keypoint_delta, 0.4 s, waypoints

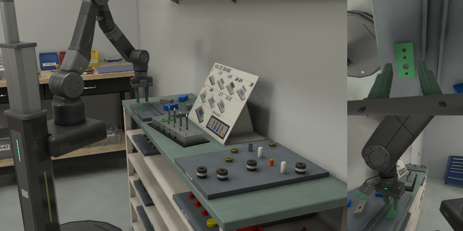R -178 480 1970, 0 100 0, 93 0 36, 37. Base. Camera 548, -1 28 96, 100 3 0

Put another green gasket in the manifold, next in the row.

R500538500501500500500500501 B500500500
